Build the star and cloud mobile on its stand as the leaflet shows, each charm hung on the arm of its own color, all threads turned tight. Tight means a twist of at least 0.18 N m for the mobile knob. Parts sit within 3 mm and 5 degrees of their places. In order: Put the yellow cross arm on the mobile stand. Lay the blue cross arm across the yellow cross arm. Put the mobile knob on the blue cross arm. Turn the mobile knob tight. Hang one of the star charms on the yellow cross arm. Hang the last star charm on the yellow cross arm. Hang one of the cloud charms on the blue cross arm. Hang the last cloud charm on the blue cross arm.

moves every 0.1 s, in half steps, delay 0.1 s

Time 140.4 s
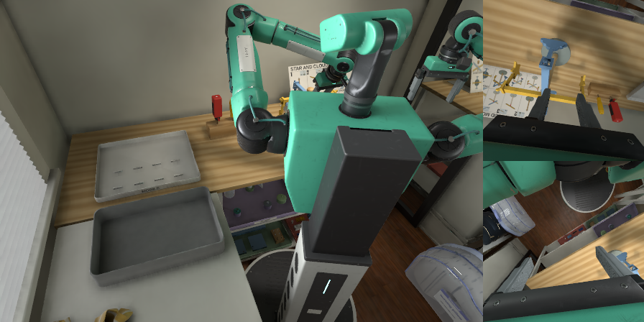C542 R645612454499600500400499508110e724596426 L570641508486589543406501467045e492573504

L391488496489500497500e376516470
L389488497486498496500e375520459
L391488496486498496500
L390488499487500498500
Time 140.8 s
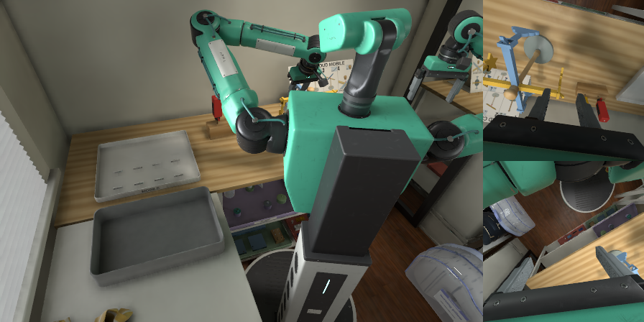C542 R644612454499600500400499509110e724596426 L547638508489593535406502467045e464577497

L389490497487500498500
L391490496487500498500
L389488497487500498500e400542422
L392486498489500497500e412542418
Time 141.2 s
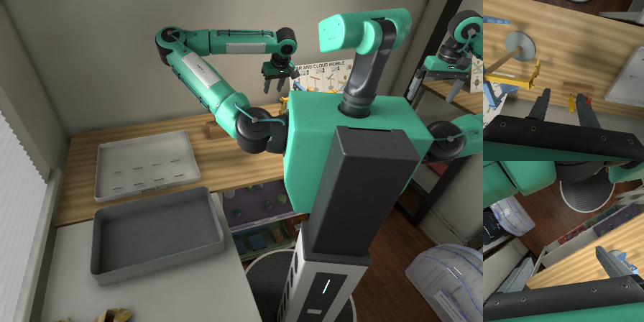C542 R644612454499600500400499508110e724596426 L523636508492596526406501467045e438586484

L398488497489498497500e425544422
L409490495489498497500e439542431
L426490498492500498500e458532445
L444492499493500499500
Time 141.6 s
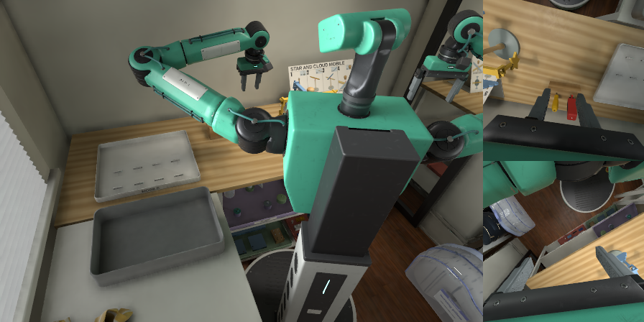C542 R644612454500600500400500509110e724596426 L502634507495598518406501467045e420596466

L467496498
L484496500498500501500
L495498498
L499498498
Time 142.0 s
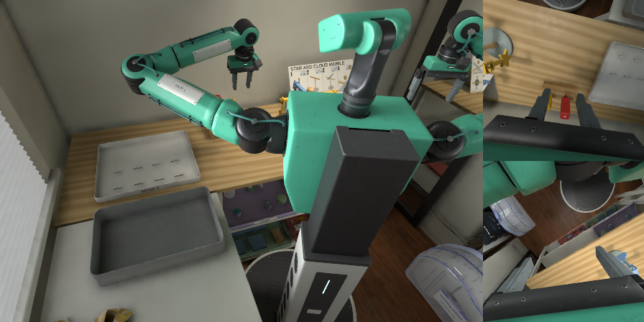C542 R644612454500600500400500509110e724596426 L495633507495599515406501467045e416600459

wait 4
L503498496
hold
hold
hold
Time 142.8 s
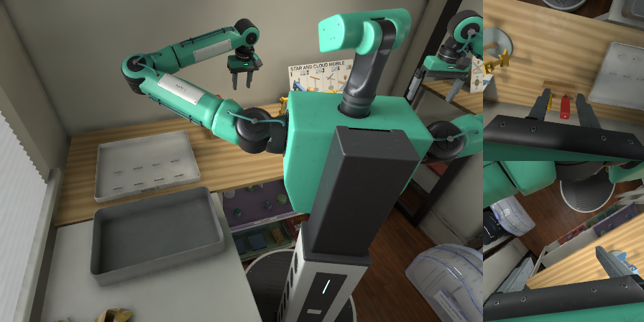C542 R644612454500600500400500508110e724596426 L495633507495599516406500467045e416600460

hold
hold
hold
hold
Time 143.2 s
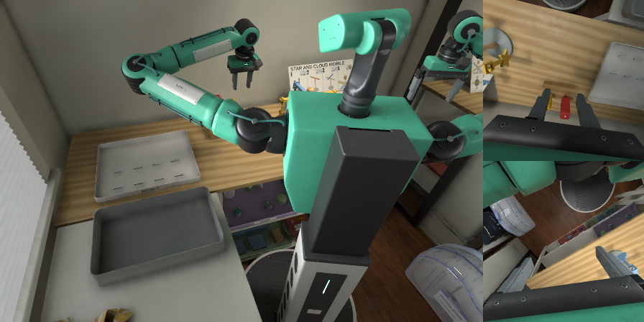C542 R644612454500600500400500508110e724596426 L495633507495599516406500467045e416600460

hold
hold
hold
hold
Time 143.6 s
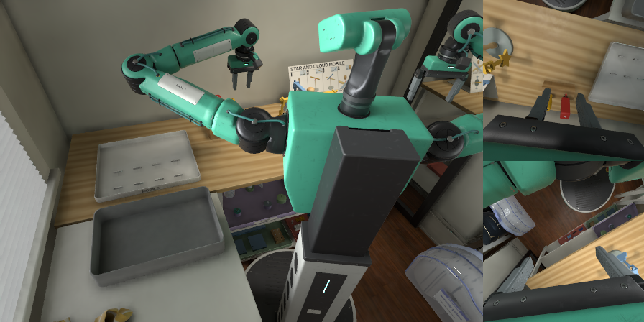C542 R644612454500600500400500508110e724596426 L495633507495599516406500467045e416600460

done
